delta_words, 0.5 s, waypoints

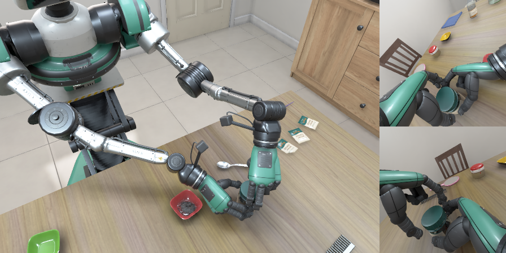R 159 689 391, 88 44 19, 21 1 -98, 51, tips 16 13 124, 24 79 125, 6 79 125, -10 42 56, -22 41 51. L 165 648 391, 0 100 1, 11 -1 99, 70, tips 15 -4 124, 24 -87 126, 6 -90 126, -10 -41 63, -21 -38 57. Camera 737, 0 72 70, 100 0 0

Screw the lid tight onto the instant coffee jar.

R away 1 tipaway 0 close 15t503540489i498478496m500479494r500500500l500500500 L right 1 away 1 tipaway 1 ccw 40 tipright 1 open 3t500500500i500495500m500500500r500500502l501499502
